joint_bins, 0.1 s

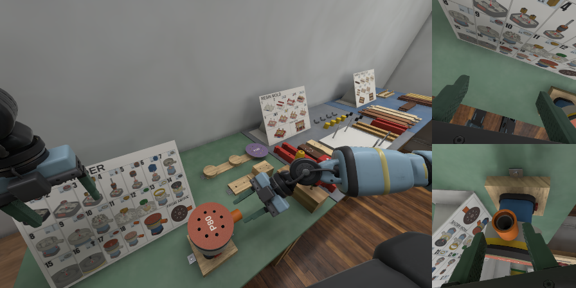R joints 114 69 -114 124 -62 34 100, 388 -171 131, 6 74 -67, -92 -22 -33, 46. L joints 141 49 -107 115 -69 88 84, 421 221 278, -1 0 -100, 36 -93 0, 85. Torso joints 456. Base. Head -16 36. Camera 167 -24 567, 77 -22 -59, -28 -96 0

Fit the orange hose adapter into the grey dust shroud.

131 133 131 129 132 134 127 107 128 128 128 128 128 128 128 198 128 128 128 128 128 128
